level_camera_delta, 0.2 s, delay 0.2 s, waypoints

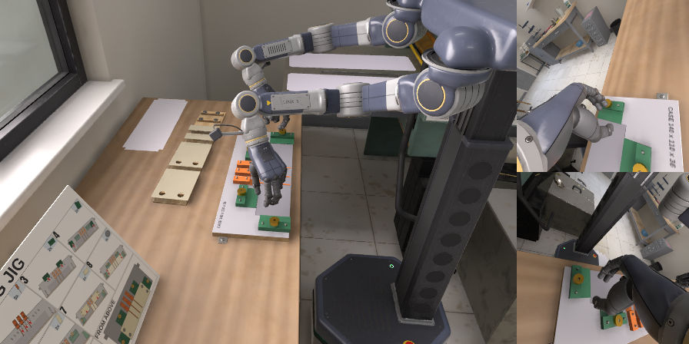R 59 667 1172, 0 100 0, 85 0 -53, 37, tips 14 21 124, 24 72 125, 7 73 125, -10 40 66, -21 39 59. L 18 666 788, -1 100 0, -54 0 84, 36, tips 15 -21 124, 23 -73 125, 7 -72 125, -10 -40 66, -21 -39 59. Base. Camera 1578, 0 60 80, 100 -1 0

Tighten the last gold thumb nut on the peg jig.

R517501517500411499501t500500500m500500500r500500499l501500499 L516500479500408500500t502500500i500500500m500499500r500500500l500500500 B500500500
